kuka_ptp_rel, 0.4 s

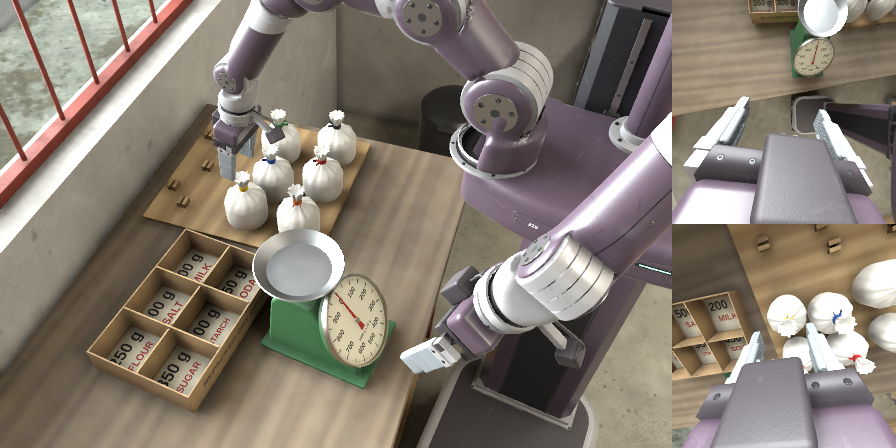R joints 89 46 31 72 0 23 -1, 70 -668 979, 0 -14 -99, -100 -4 0, 61. L joints -33 31 3 98 39 44 -97, 392 -148 1198, -10 -46 -88, -98 21 0, 94. Torso joints 883. Base. Camera 819 -62 1862, -59 -31 -75, -46 89 -1

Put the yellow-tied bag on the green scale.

R: PTP_REL {A1 0.23, A2 0.96, A3 -0.06, A4 -0.70, A5 -0.02, A6 -0.09, A7 0.58}
L: PTP_REL {A1 0.05, A2 -0.05, A3 0.03, A4 0.07, A5 0.05, A6 -0.01, A7 -0.10}
